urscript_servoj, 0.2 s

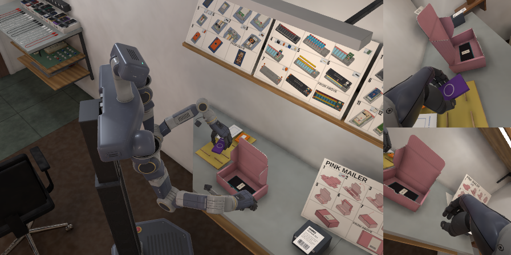R joints 2 16 40 109 38 -96 -56, 459 -302 174, 25 11 -96, 87 41 28, 11, tips 15 34 124, 21 59 126, 4 59 126, -12 60 121, -28 62 110. L joints 17 11 -13 104 29 -88 -35, 449 145 101, -6 -7 -100, -79 62 1, 44, tips 16 -19 124, 21 -79 125, 4 -79 125, -13 -79 122, -28 -75 109. Torso joints 696. Base. Camera 139 -1238 1545, 9 73 -68, 99 -16 -5
servoj([0.0412, 0.2780, 0.7050, 1.9003, 0.6692, -1.6746, -0.9810]) # right
rq_move(227) # right
set_thumb([0.015, 0.034, 0.124]) # right
set_index([0.021, 0.059, 0.126]) # right
set_middle([0.004, 0.059, 0.126]) # right
set_ring([-0.012, 0.060, 0.121]) # right
set_little([-0.028, 0.062, 0.110]) # right
servoj([0.3017, 0.1860, -0.2267, 1.8075, 0.5121, -1.5297, -0.6074]) # left
rq_move(137) # left
set_thumb([0.016, -0.019, 0.124]) # left
set_index([0.021, -0.079, 0.125]) # left
set_middle([0.004, -0.079, 0.125]) # left
set_ring([-0.013, -0.079, 0.122]) # left
set_little([-0.028, -0.075, 0.109]) # left
set_torso([0.696])
set_base([0.000, 0.000, 0.0000])

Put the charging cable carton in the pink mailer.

servoj([0.0406, 0.2782, 0.7046, 1.9000, 0.6684, -1.6736, -0.9808]) # right
rq_move(226) # right
set_index([0.021, 0.059, 0.125]) # right
set_middle([0.004, 0.059, 0.125]) # right
set_little([-0.028, 0.063, 0.110]) # right
servoj([0.1935, -0.0185, -0.3049, 2.0202, 0.2598, -1.4234, -0.2943]) # left
rq_move(176) # left
set_thumb([0.016, -0.040, 0.119]) # left
set_index([0.021, -0.065, 0.123]) # left
set_middle([0.004, -0.074, 0.124]) # left
set_ring([-0.012, -0.076, 0.121]) # left
set_little([-0.028, -0.076, 0.109]) # left
set_base([0.000, 0.000, -0.0002])
